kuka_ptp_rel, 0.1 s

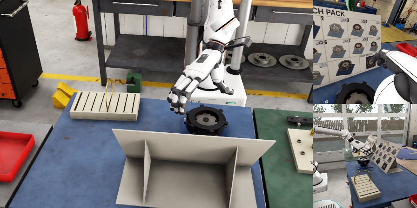R joints 3 -12 114 -41 47 59, 610 -74 138, 31 16 -94, 60 -80 6, 136, tips 21 -50 151, 30 181 151, 6 183 151, -17 183 146, -43 175 121. Torso joints 349. Base. Camera 1537 -221 850, -79 -3 -61, -4 100 1

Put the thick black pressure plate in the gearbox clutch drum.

PTP_REL {A1 -0.27, A2 0.11, A3 0.74, A4 -0.74, A5 -0.54, A6 1.47}
SET_thumb({thumb_x -0.1, thumb_y 3.6, thumb_z 3.4})
SET_index({index_x -0.2, index_y -3.2, index_z 2.9})
SET_middle({middle_x 0.0, middle_y -3.5, middle_z 3.5})
SET_ring({ring_x 0.0, ring_y -3.0, ring_z 3.0})
SET_little({little_x 0.3, little_y -1.9, little_z 2.4})
